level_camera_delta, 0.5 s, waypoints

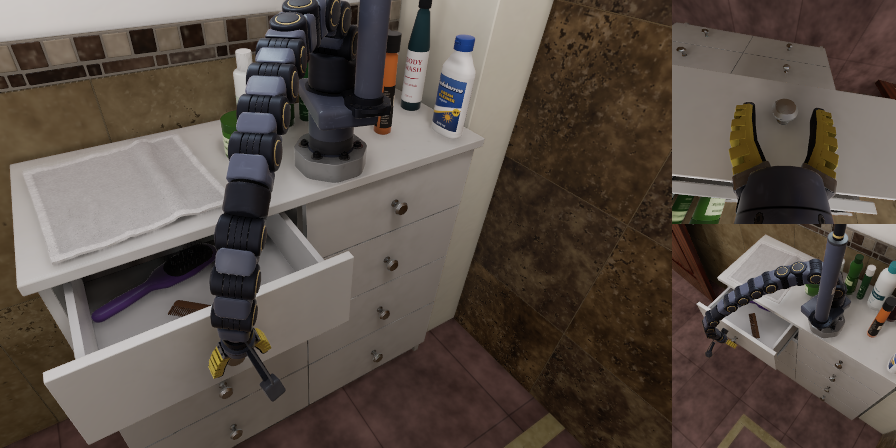R -137 613 409, -10 96 27, -84 6 -54, 58. Camera 705, 2 63 78, 100 -3 0

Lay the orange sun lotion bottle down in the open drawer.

R527459509493480455499
